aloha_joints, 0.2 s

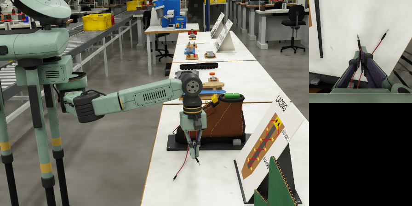R joints 79 99 -81 75 -84 100 84, 681 -400 72, 2 -1 -100, -100 -4 -2, 1. Torso joints 617. Base. Camera 463 -1659 647, 7 95 -29, 100 -8 -5
[1.385, 1.728, -1.418, 1.304, -1.464, 1.739, 1.473, 0.01, 0.617, 0.000, 0.000, 0.000]

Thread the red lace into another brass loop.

[1.412, 1.765, -1.343, 1.393, -1.423, 1.759, 1.210, 0.00, 0.617, 0.000, 0.000, 0.000]
